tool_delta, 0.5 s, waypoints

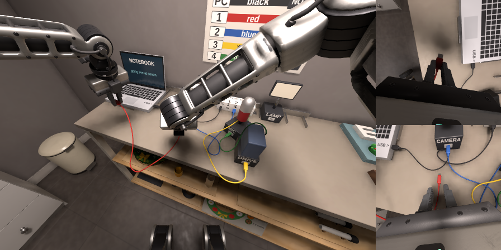R -29 353 335, -1 82 57, 100 0 2, 26. L -274 282 402, -21 96 18, 64 0 77, 15. Base. Head 0 46. Camera 423, 0 72 70, 100 0 0

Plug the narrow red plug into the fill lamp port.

R503499519493501510500 L500500500500500500485 B500500500 E499500
